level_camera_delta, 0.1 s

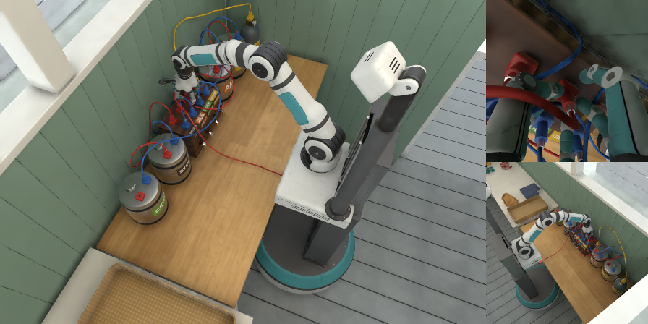R -258 1188 1067, -10 99 12, 62 -3 78, 23, tips 0 -20 142, 38 -12 148, 12 16 146, -10 14 144, -38 -12 149. Base. Camera 1395, 0 86 51, 100 0 0

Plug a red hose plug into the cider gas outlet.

R500501500500500500521t500480501i497501499m506509500r494508499l503501498 B500500500
